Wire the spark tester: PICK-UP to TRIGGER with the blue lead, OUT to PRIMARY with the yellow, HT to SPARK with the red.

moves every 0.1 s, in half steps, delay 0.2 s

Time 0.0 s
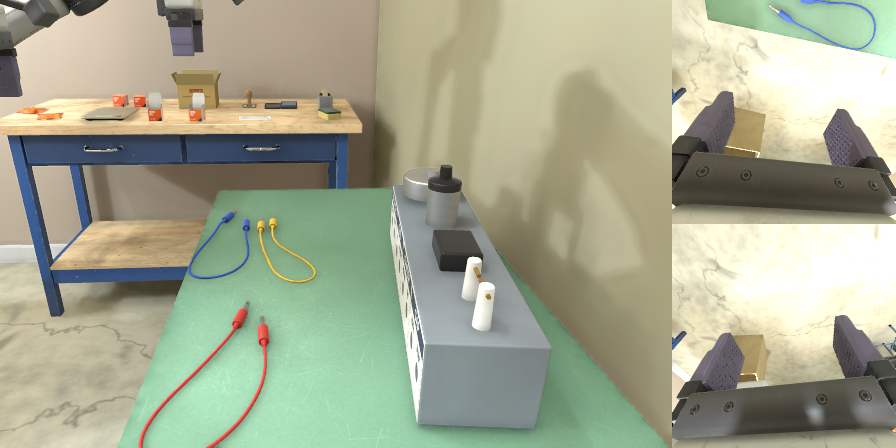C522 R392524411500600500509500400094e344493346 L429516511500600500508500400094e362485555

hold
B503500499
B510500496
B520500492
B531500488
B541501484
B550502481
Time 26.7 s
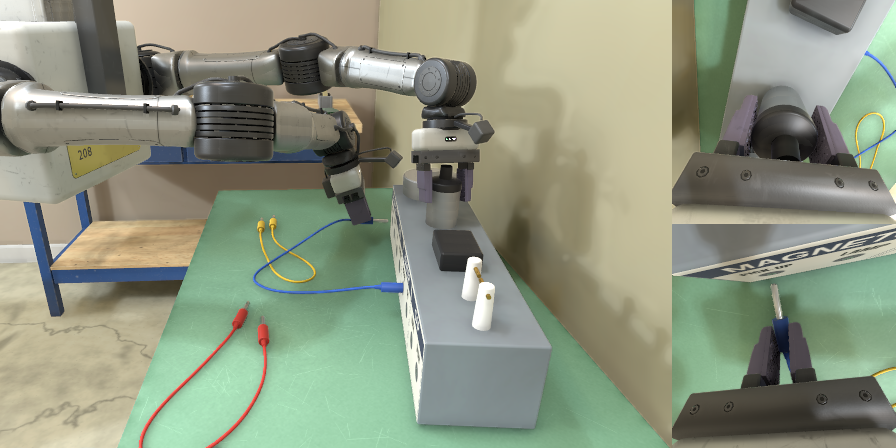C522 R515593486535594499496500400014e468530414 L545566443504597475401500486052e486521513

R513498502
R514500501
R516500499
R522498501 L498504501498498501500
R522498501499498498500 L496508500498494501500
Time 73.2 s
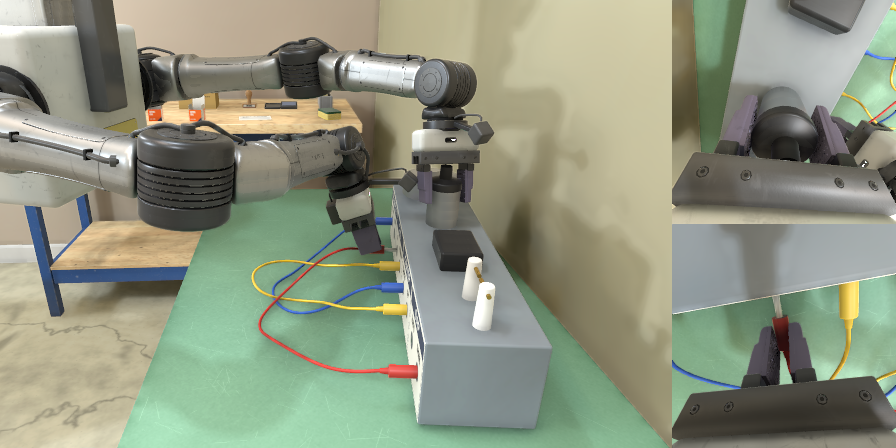C522 R518593453534594499496500400014e461539384 L545567442504597474401500487052e486523513

R525498499 L494502499
R525498499
R531498500500500496500 L493504500
R521498499
L493502500
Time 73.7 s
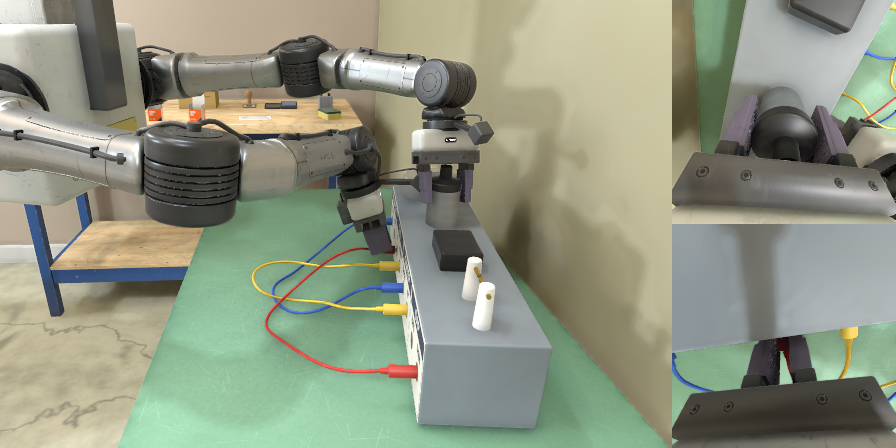C522 R523593453533594498496499400014e462539387 L545567442504597474401500487052e486522513

R509498499 L497500499
R507500500501500497500 L499496498501498502500
R504500500
hold
hold
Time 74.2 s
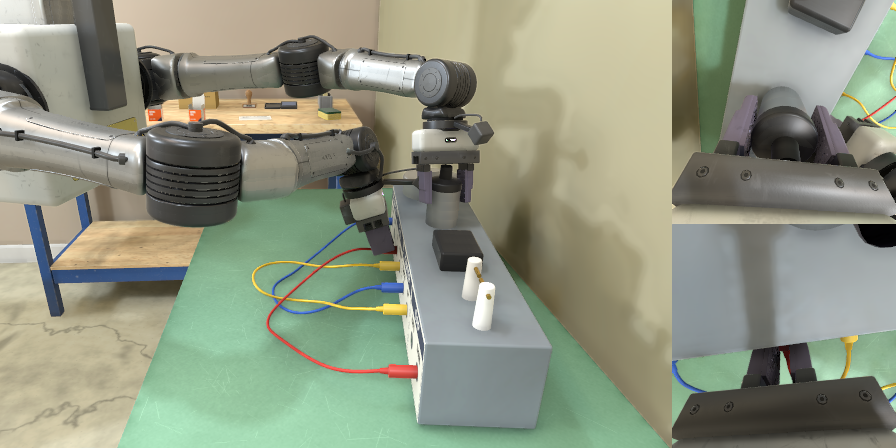C522 R523593453534594498496500400014e462539387 L545567442504597474401500487052e486522512

R503500501502500499518 L497492499500498500520
R501500502 L499490498
hold
R500500500
L500502504
hold
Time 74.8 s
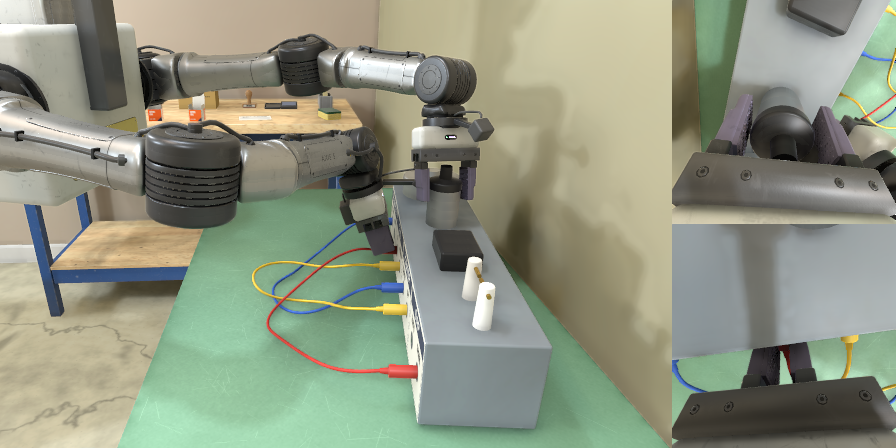C522 R523593453534594499496500400018e462539386 L545565442504597474401500487069e486521512

hold
hold
hold
L500502500
L500504500
L500504500
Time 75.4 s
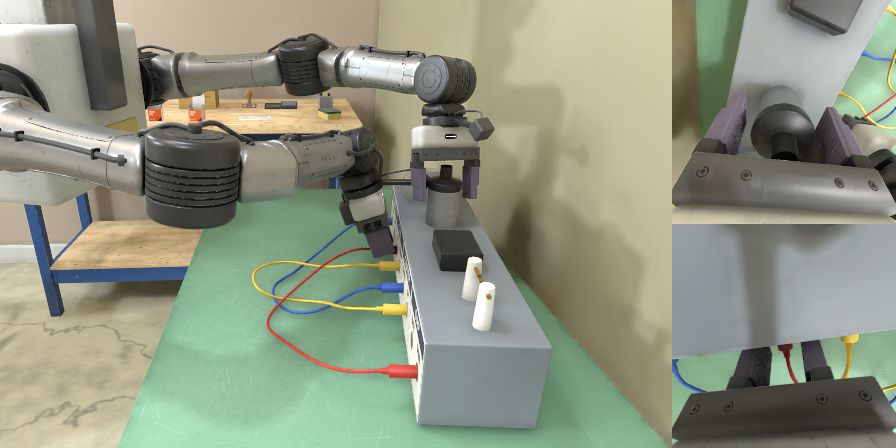C522 R523593453534594499496500400032e462539386 L545565442504597474401500486072e486521513

hold
hold
R498490501 L499490503
R493478500 L500478507
R482458502 L498456515
R472444501 L495442522
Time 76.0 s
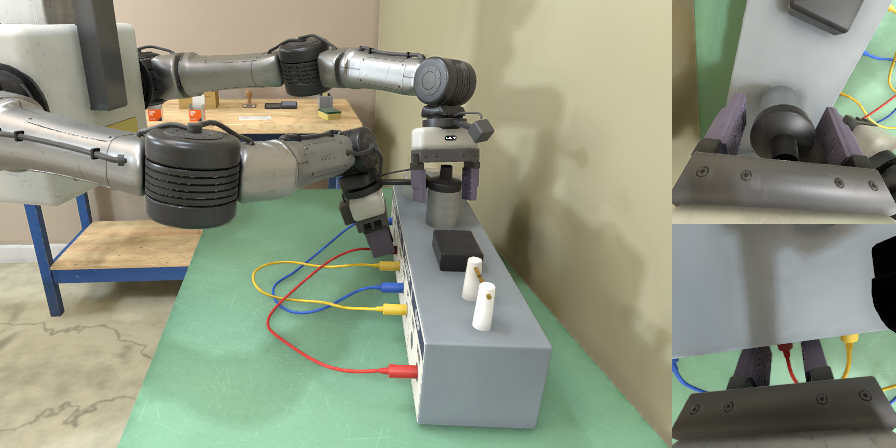C522 R523592453534594499496500400032e461538386 L545565443504597474401500486072e486521513

R463438501 L492430529
R456440501 L489430532
R450442503e491458482 L488432538e499456540
R447444502 L486434539e496456543
R445448503 L485438540e495460545
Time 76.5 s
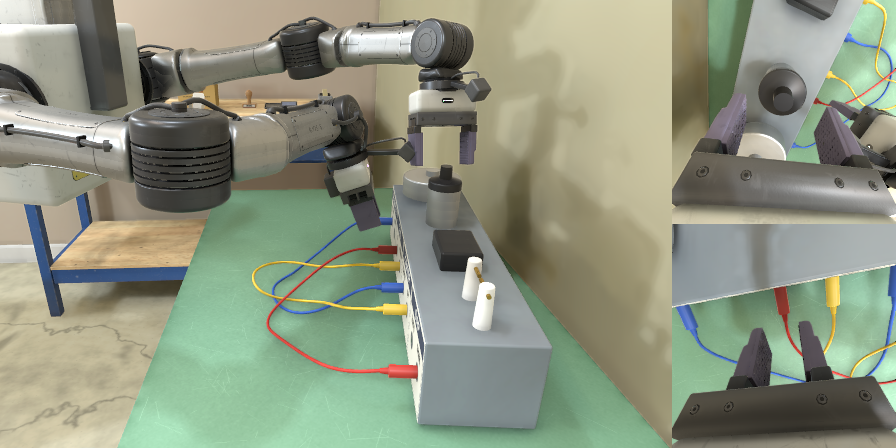C522 R514577453534594499496500400032e459530381 L543549449504597474401500486072e487511523

R447454502498500501500 L483444541e497466544
R459466502 L488458533
R473478502 L492474521
R488492500 L496490509
R496498498
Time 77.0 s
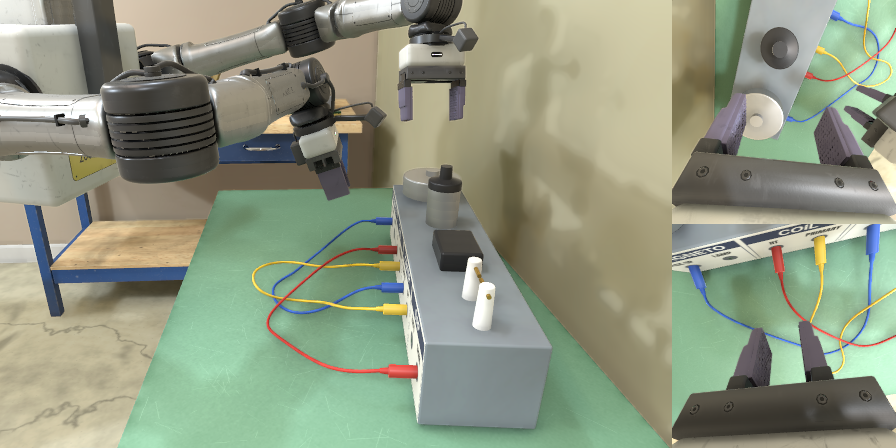C522 R502566454534594499496500400032e457523378 L540535459504597474401500486072e485504532

L500500500
hold
hold
hold
hold
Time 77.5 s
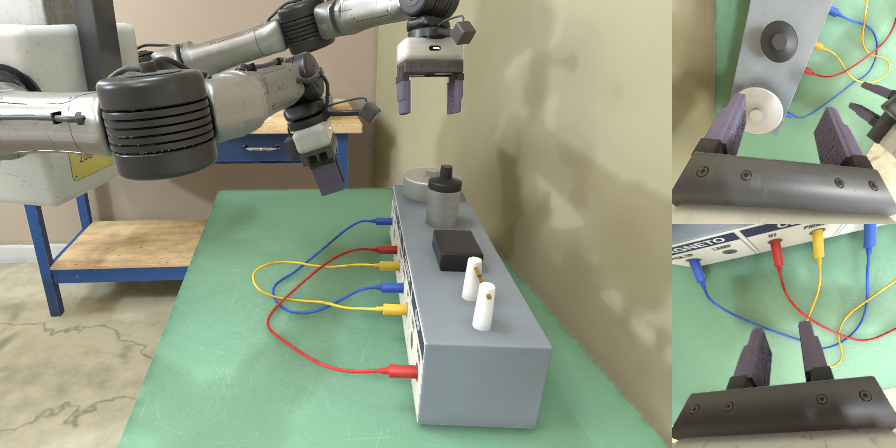C522 R501565454534594498496500400032e457523377 L539535460504597474401500486072e485503533

hold
hold
hold
hold
hold
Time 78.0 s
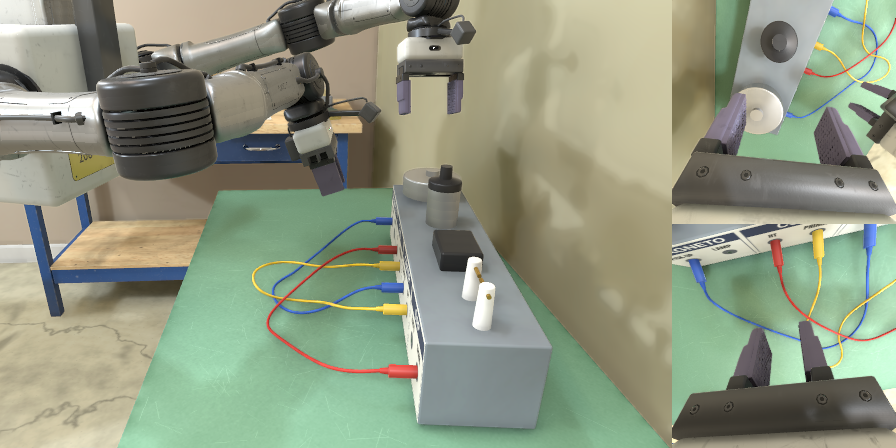C522 R501565454534594498496500400032e457523377 L539535460504597474401500486072e485503533

done
